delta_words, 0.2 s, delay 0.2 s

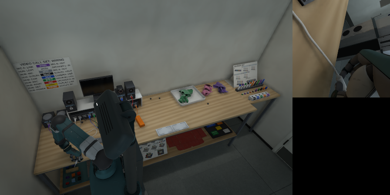R -525 1273 633, -3 91 -41, 100 0 -7, 3, tips 17 31 106, 19 55 109, 6 45 63. Base. Camera 1282, 2 66 75, 100 -3 0

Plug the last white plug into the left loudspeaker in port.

R up 28 tipaway 0 close 3t500500499i501494497m500500500 B500500500
